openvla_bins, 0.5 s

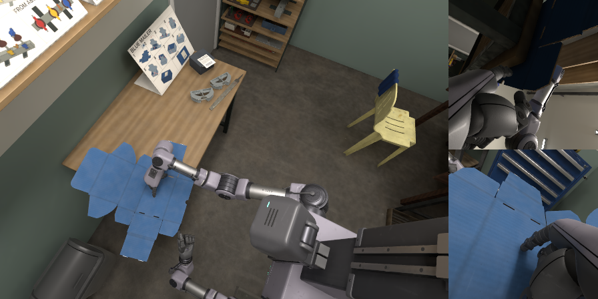R -321 175 1109, -11 43 89, -47 77 -43, 71, tips 15 -14 123, 26 102 126, 5 44 74, -11 40 66, -27 38 60. L -171 415 1038, 39 -54 -75, 32 84 -44, 0, tips 33 -78 96, 30 -143 97, 5 -40 64, -11 -38 58, -27 -36 55. Base. Camera 1940, 10 -42 -90

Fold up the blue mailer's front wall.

128 128 128 128 128 128 150 128 129 128 128 127 128 128 128 128 128 128 128 128 128 128 128 124 126 128 129 128 0 128 128 128 128 128 128 128 128 128 128 128 128 128 128 128 128 128 128
